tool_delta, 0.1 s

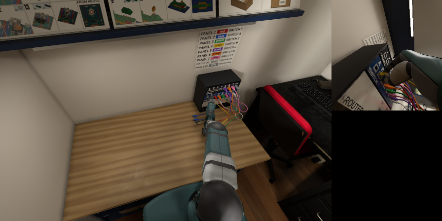R 327 783 795, 30 6 95, -1 -100 7, 0, tips 14 37 124, 16 57 126, 7 45 63. Base. Head -15 49. Camera 1737, 0 75 66, 100 0 0

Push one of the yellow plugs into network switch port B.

R507497509501501500501t506533484i507465481m500500500 B500500500
